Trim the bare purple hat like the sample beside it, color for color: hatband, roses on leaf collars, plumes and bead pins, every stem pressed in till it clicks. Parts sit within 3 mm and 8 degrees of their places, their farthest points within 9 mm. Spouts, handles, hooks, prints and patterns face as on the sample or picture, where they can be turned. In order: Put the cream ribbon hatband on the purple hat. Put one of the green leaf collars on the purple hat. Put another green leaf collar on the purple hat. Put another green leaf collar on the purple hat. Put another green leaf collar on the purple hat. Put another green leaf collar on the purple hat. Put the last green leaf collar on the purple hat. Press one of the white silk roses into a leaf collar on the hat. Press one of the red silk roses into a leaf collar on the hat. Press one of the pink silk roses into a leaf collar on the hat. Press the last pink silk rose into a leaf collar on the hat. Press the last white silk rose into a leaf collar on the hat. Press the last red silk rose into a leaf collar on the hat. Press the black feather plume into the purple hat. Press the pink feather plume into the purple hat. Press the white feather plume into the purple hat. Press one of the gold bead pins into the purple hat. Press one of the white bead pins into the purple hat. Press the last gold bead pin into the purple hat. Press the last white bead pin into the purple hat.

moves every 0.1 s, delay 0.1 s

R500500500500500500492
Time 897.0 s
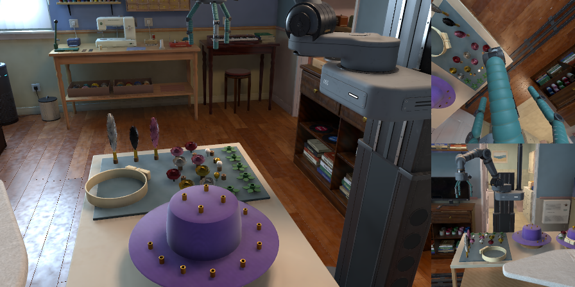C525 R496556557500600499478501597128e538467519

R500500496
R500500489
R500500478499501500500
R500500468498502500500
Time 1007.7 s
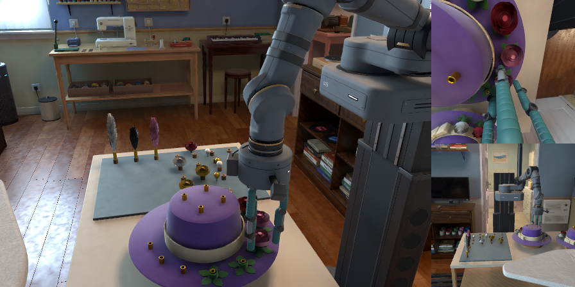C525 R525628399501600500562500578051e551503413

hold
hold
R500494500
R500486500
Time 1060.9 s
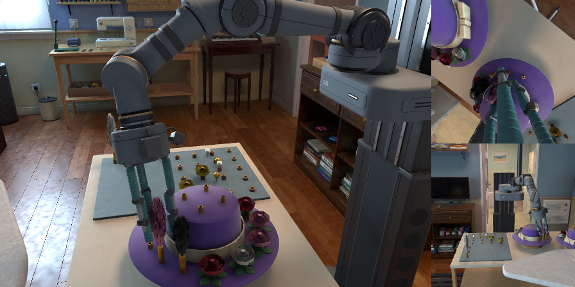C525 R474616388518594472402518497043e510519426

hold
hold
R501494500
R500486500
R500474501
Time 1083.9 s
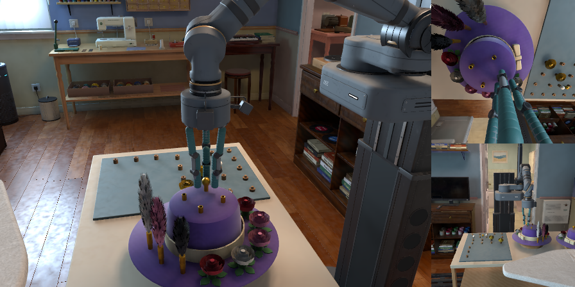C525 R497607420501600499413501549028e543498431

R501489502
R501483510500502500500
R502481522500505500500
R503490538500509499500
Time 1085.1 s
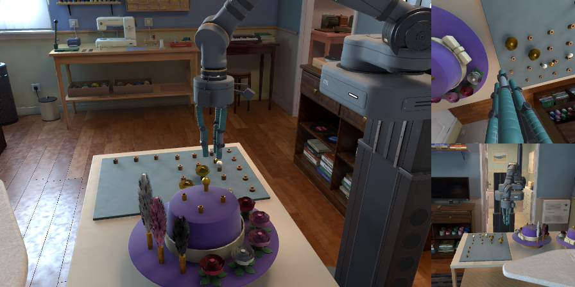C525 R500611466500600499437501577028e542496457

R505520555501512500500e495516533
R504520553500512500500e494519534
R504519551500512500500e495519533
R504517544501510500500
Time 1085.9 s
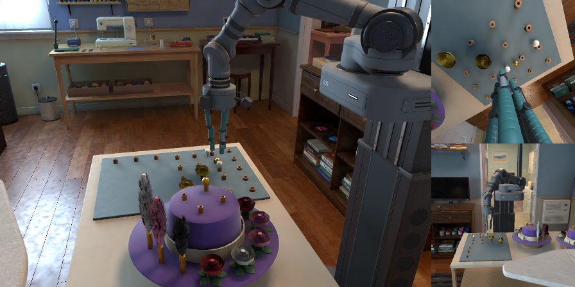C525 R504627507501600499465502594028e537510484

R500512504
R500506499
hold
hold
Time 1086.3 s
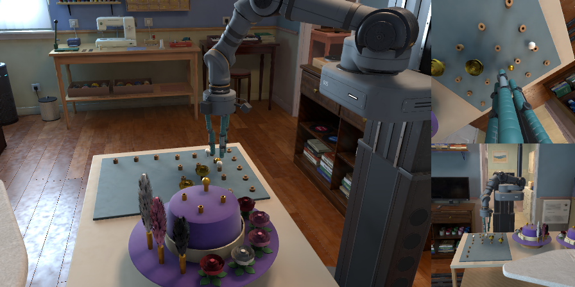C525 R504632510501600499468501595028e535514487

hold
R499505500
R499510500
R500516499500500501500
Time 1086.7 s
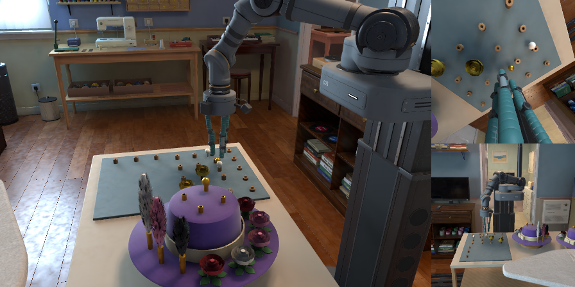C525 R504633510501600499468501595028e535515486

R500520499
R500517500
R500512500
R500507501
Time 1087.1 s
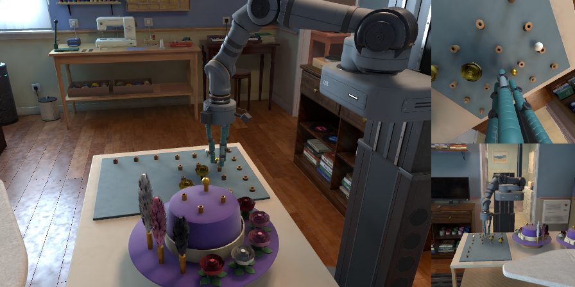C525 R504641510500600499468501595028e534520487

R500503500
hold
R500500500500500500483
hold
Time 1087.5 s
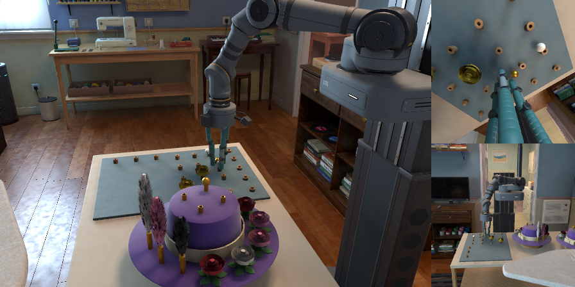C525 R504643510500600499468501595028e533522488

hold
hold
hold
hold
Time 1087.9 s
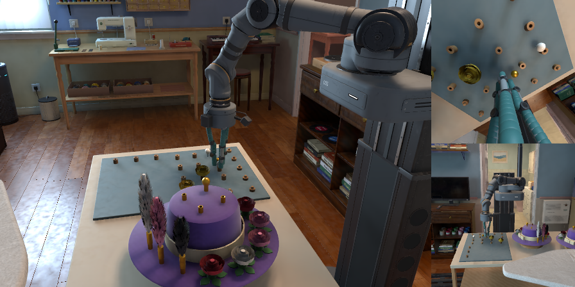C525 R504643510500600499468501595017e533522488

hold
R500500500500500500490
hold
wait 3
R500495500
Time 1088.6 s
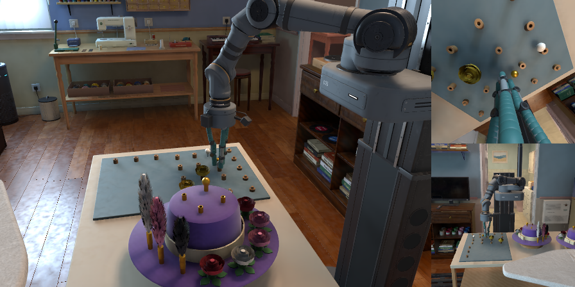C525 R504643510500600499468501595017e533522488

R499489499
R498484490e506490490
R496481477e505486482
R493478463
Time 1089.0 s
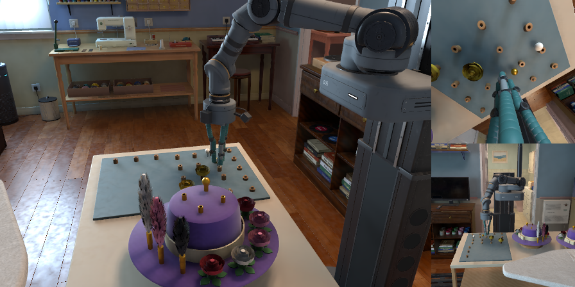C525 R504638508500600499468501595017e535519486

R491478453
R490478448
R490479448
R490479448
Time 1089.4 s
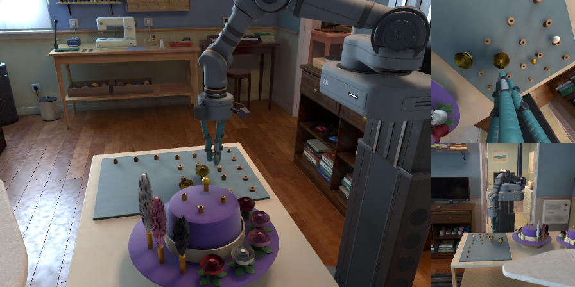C525 R500628489500600500468500595017e536510473

R490478447e504489466
R490479447
R490478448
R489478448
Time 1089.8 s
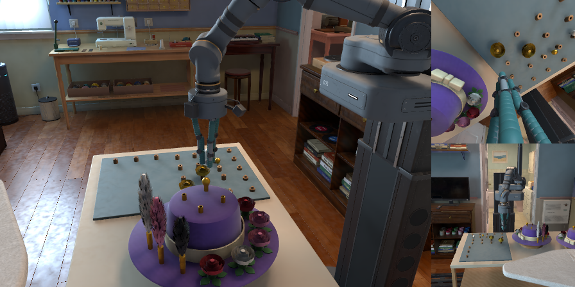C525 R496619466500600500468500595017e538504457

R489479447
R489479447
R490479448
R490479449e501498472
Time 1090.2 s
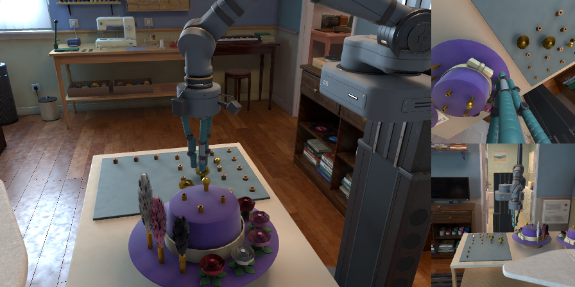C525 R491609443500600500468500595017e538499443

R490480451e500501474
R491483455
R492487462
R493492469
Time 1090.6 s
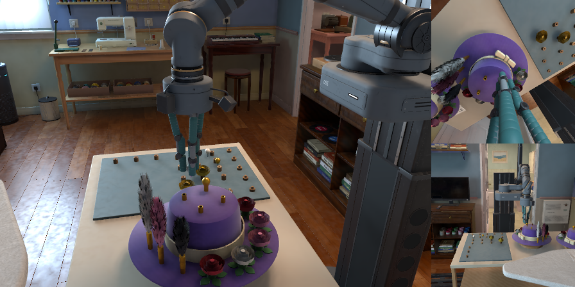C525 R487600421501600500468500595017e538499431

R495497475
R497504486
R499509496
hold
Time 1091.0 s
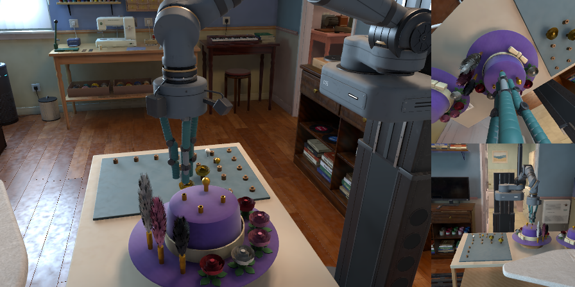C525 R485599411501600500468500595017e536500425

R500502501
hold
hold
R500504499500500499500
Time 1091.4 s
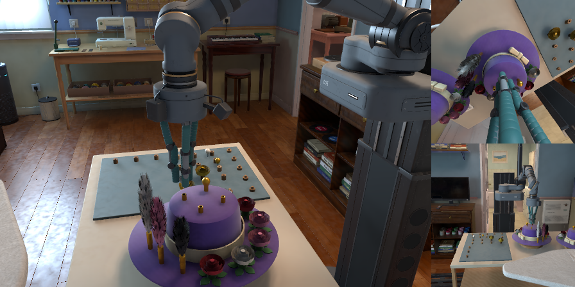C525 R485601411500600500468500595017e536501425

R500509499
R500510500
R500509500
R500509500
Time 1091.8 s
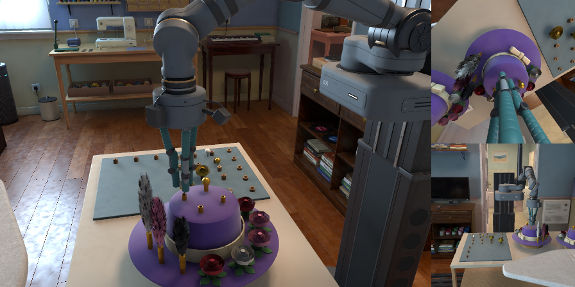C525 R485604410501600500468501595017e535503425

R500510500
R501511499
R501511500
R500512500
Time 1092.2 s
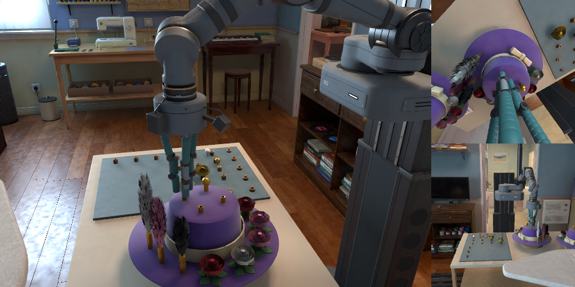C525 R485607411501600500468501595017e534505425

R500514500
hold
hold
R500507500
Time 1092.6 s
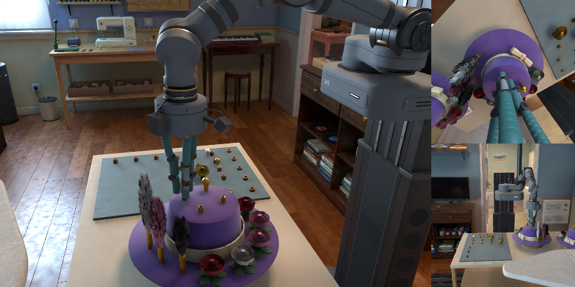C525 R485607411500600499468501595017e534506425

R500502500501500499511
R500500500
hold
hold
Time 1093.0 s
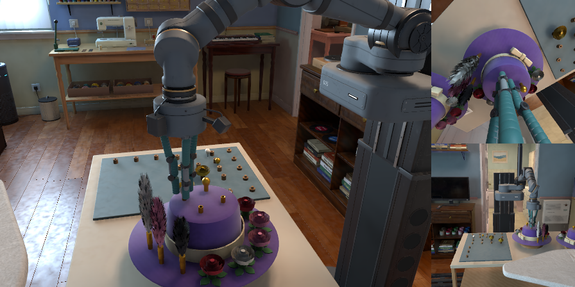C525 R485608410501600500468500595021e534505425

hold
R500500500
hold
hold
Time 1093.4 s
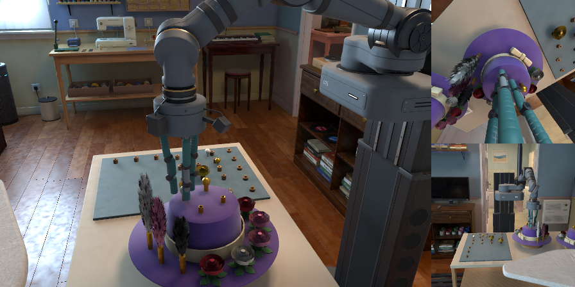C525 R485608410501600500468500595028e534505425

R500494500
R500488502
R502482511500499500500e506489507
R505480524500498500497e508485514
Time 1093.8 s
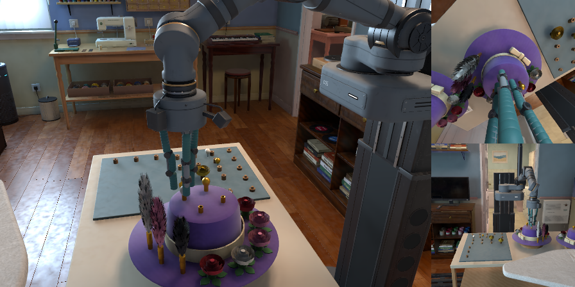C525 R485604411501600500467500595028e535503425

R508489539500497500500e507486521
R509501552500496500500e505491528
R509511558500495500500
R510516558500495499500
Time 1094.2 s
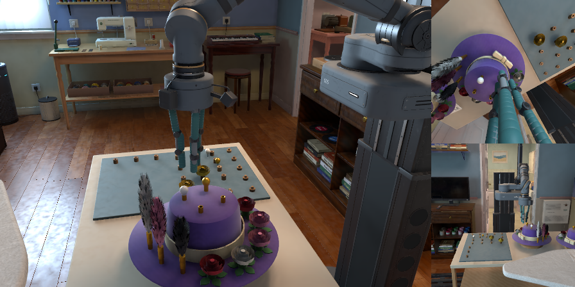C525 R488601430500600499462501593025e539497434

R509517556501495499500
R510518557501495500500
R510518557501495500500
R510518557501495500500e497510533
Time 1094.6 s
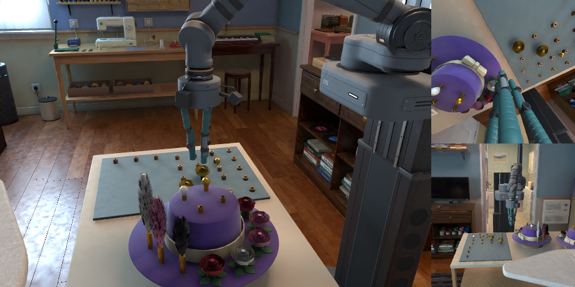C525 R493609455501600499455501589025e538497448

R509518557500495500500e497511535
R510518557500495500500e498510535
R510518557501495500500e496513535
R509517556501495500500e498513534
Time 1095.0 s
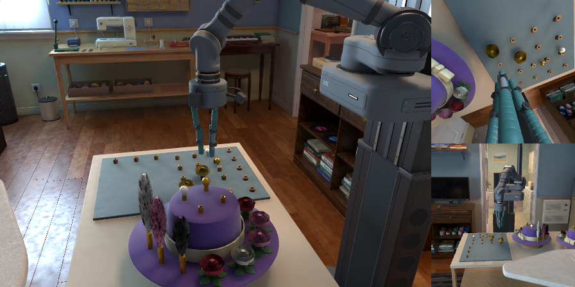C525 R497617480501600499448501586025e537501464

R509517557501495500500
R510518555501495500500
R508516548501496500500
R507514539500497500500
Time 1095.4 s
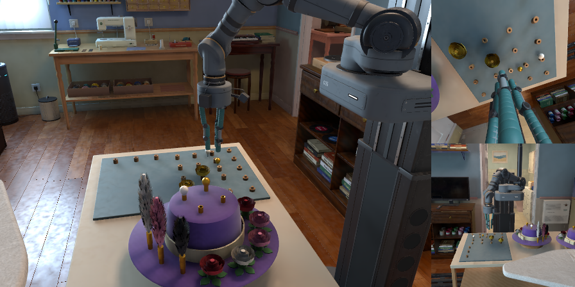C525 R501624504500600499442501581025e535507480

R505514531500498500500
R504515526501498500500
R502514515
R501512504
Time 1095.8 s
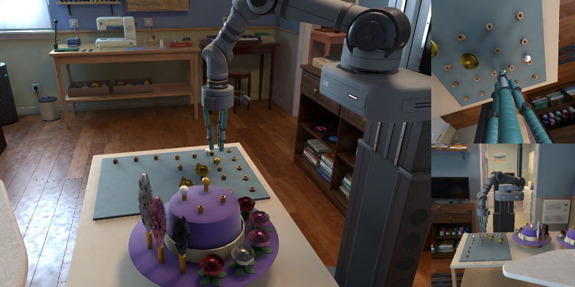C525 R503631517501600499439501579025e534514490

R500507499
hold
hold
hold
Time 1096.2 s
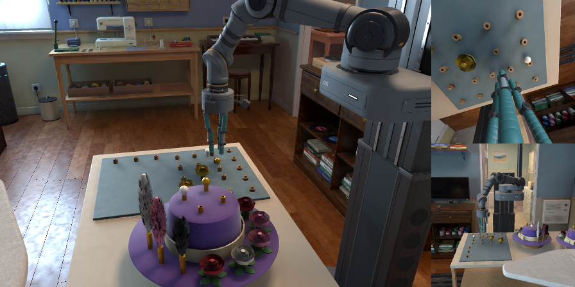C525 R503633517501600499439501579025e533516491

R501504499500498500500
R502509499500496500500
R501516499500495500500
R500520499500496500500
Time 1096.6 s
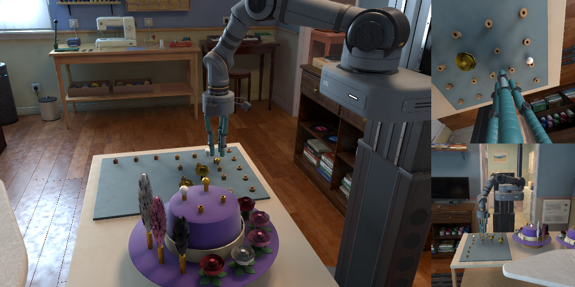C525 R503636517501600499436501577025e533517492

R500518499500497500500e500516500
R500512501
R501506500
R500503500
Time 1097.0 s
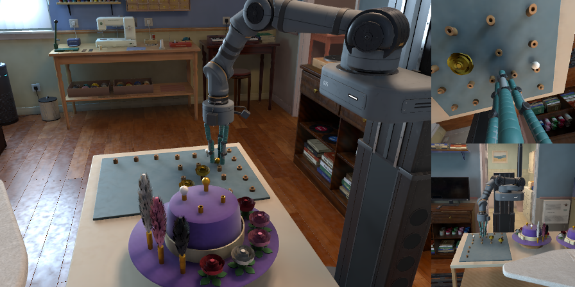C525 R503643517501600499433501574025e532524492

hold
hold
hold
R500500500500500500486
hold
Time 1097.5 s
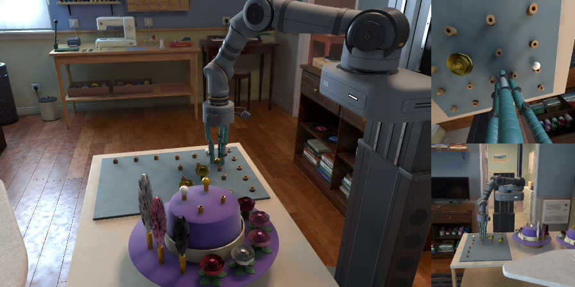C525 R503643517501600499433501574025e532524492

hold
hold
hold
hold
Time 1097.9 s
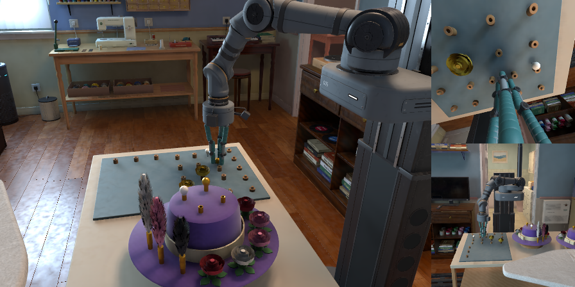C525 R503643517501600499433501574019e532524492

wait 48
R500494499
R500487497
R500480486
R498476472499501500500
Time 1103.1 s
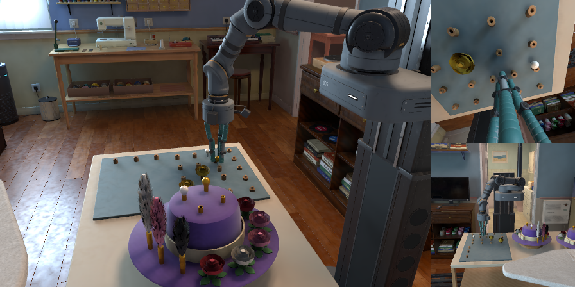C525 R503641516500600499433501574019e533522491

R497473458
R496472449499500500500
R495474444
R495475443498501499500e506478464
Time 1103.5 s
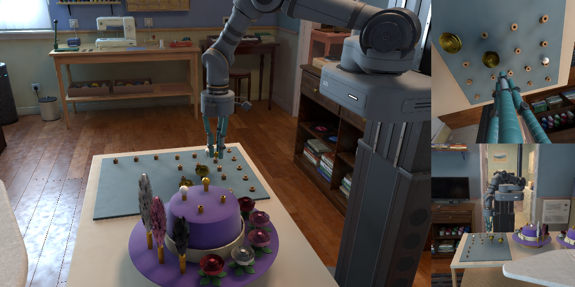C525 R502629500500600499434500575019e535510480

R495475442498501499500e507482464
R496476443498500500500e510482465
R496476443498500500500e510483466
R495476443
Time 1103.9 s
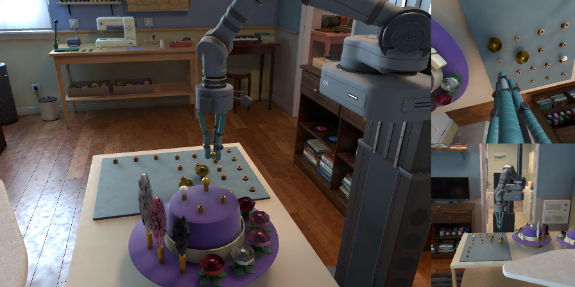C525 R500618475500600498434502575019e539501464

R494475443498501500500
R495476443
R496476443
R496476442498500500500
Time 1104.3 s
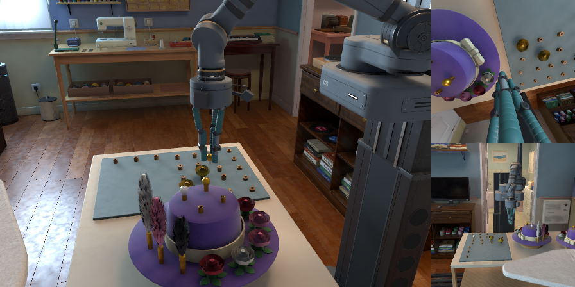C525 R498607450500600496435503576019e543494449

R495476443
R495476444e506496471
R495479445498501500500e505501474
R496483446
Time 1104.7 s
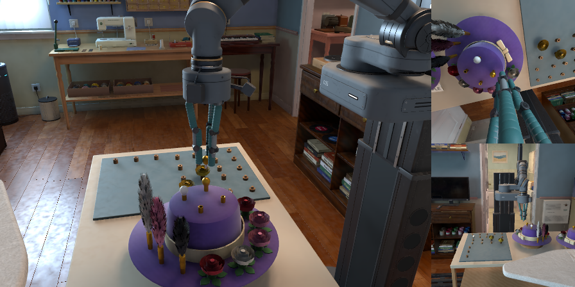C525 R496596425500600495435504576019e546491435

R496491454
R496500463498500500500
R497513474
R498521483
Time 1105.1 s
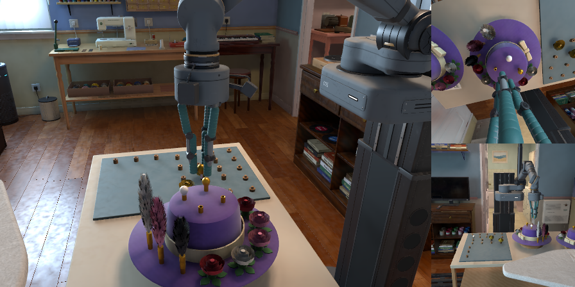C525 R495592404500600494436505577019e546493425

R499520492
R499515497
R500508500
hold
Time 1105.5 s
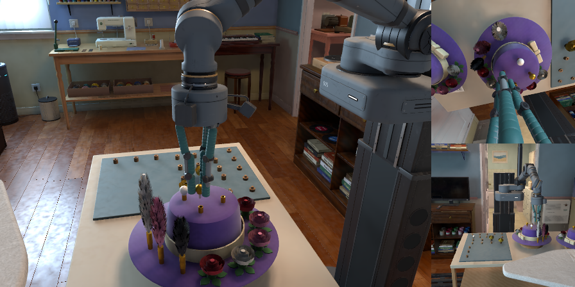C525 R494600399500600493436506577019e543498422

hold
hold
R500504500
R500509500
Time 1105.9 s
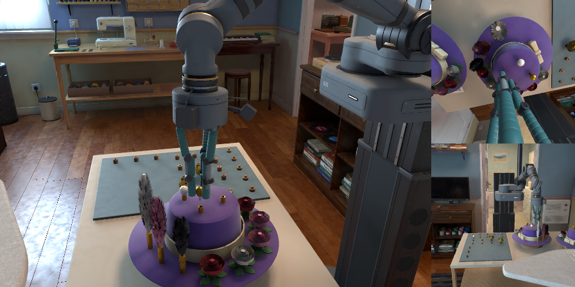C525 R494601399500600493436506577019e543498422

R500510500
R500510500
R500510500
R499509500
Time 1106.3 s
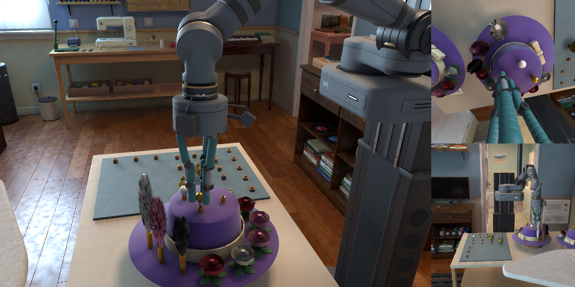C525 R494605399500600493436506577019e542500422

R499510500
R500512499
R500514499
R500515499e499513499
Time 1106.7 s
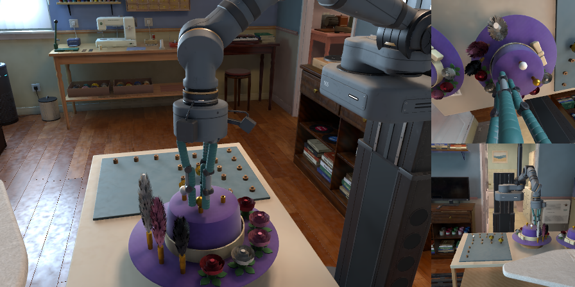C525 R494607399500600492436505577018e542502421

R501514499501500499490e499511498
R500513500501500499500
hold
hold
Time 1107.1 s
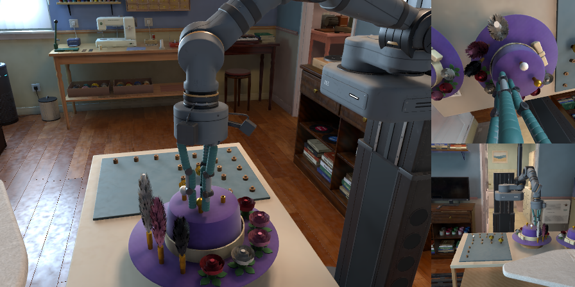C525 R494608399499600492436506577017e542503421

hold
hold
R500507500
R500502500501500500510
R500500500501500500509
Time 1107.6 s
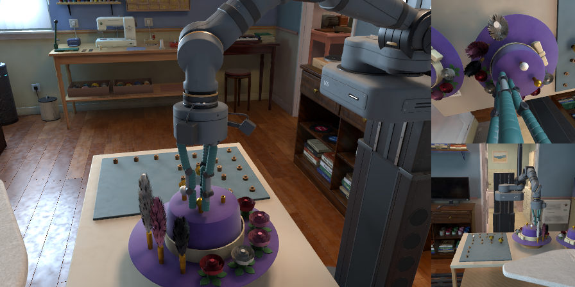C525 R494608399500600492436506577017e542503421

hold
hold
hold
hold
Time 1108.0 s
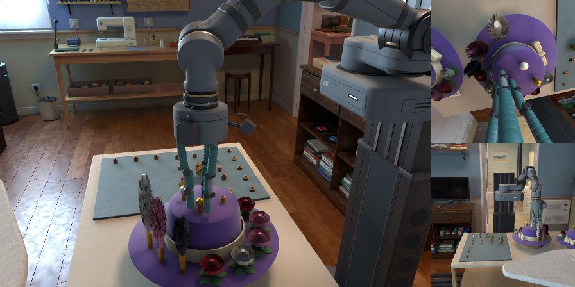C525 R494608399500600493436505577026e542503421

R500494500
R500487501
R500476507
R501470516500498499503
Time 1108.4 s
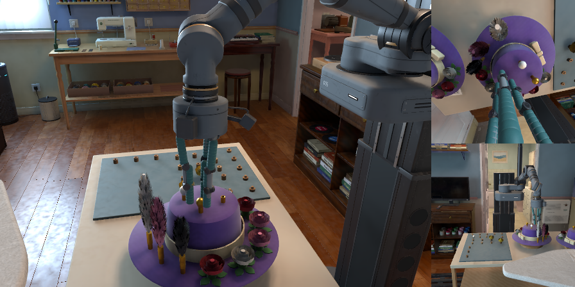C525 R494604400500600493436505577026e543501421

R500475535500496500500
R500487552501495500500
R500499560501494500500e500493530
R500509561502494500500
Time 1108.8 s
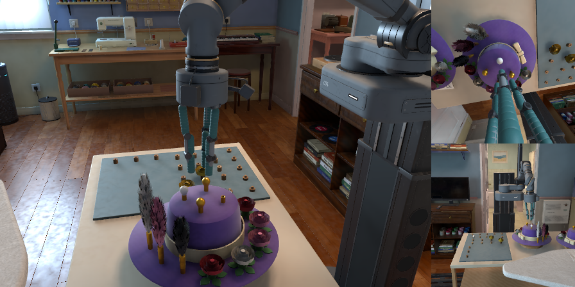C525 R494595417499600493431505573029e545492430

R501516560502494499500
R500518560502494499500
R499518560501495500500
R499517560501495500500e493508532
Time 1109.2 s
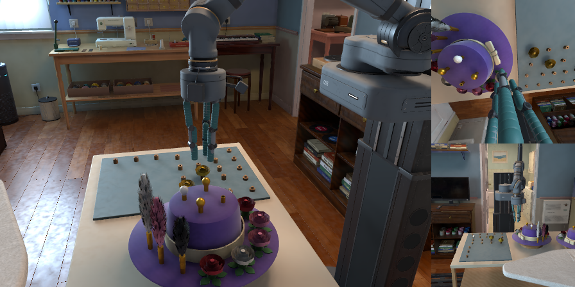C525 R494602443500600495425504566029e542492444

R500517560502494500500e491511532
R500517560502494500500e490512533
R499517560502494501500
R501518560501494500500
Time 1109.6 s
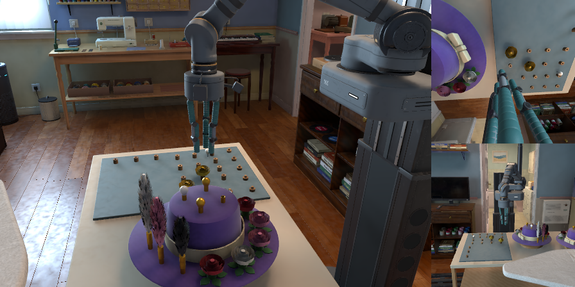C525 R494609470500600496419503559029e538496458

R500516559501494500500
R500517560502495500500
R500517560502494501500e492520536
R500517559502494501500
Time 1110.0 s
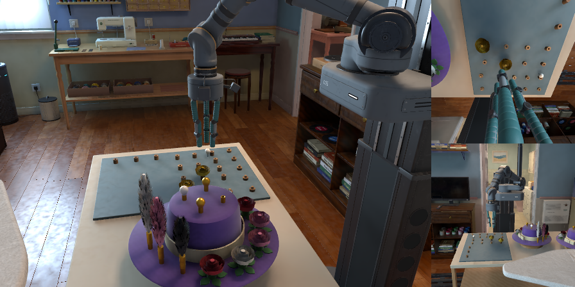C525 R494617496501600497414502552029e533502475

R501517559502495500500
R499517557501495500500
R499516551501495501500
R500514543502496501500
